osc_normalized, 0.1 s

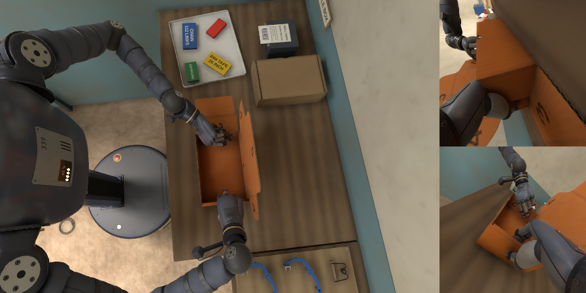R 492 -136 50, 1 21 -98, -3 98 21, 3, tips 15 35 123, 22 53 125, 5 53 124, -10 43 56, -22 42 51. L 533 90 39, 87 2 -49, -3 100 0, 0, tips 15 -40 124, 24 -52 126, 5 -52 125, -10 -43 56, -22 -41 51. Base. Camera 475 -149 902, 3 23 -97, 99 -12 0

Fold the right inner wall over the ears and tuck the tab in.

[0.000, 0.000, 0.000, 0.000, 0.000, 0.000, 1.00, 0.000, 0.000, 0.000, 0.000, 0.000, 0.000, 0.000, 0.000, 0.000, 0.000, 0.000, 0.000, 0.000, 0.000, 0.000, 0.000, 0.000, 0.000, 0.000, 0.000, 0.000, 1.00, 0.000, 0.000, 0.000, 0.000, 0.000, 0.000, 0.000, 0.000, 0.000, 0.000, 0.000, 0.000, 0.000, 0.000, 0.000, 0.000, 0.000, 0.000]
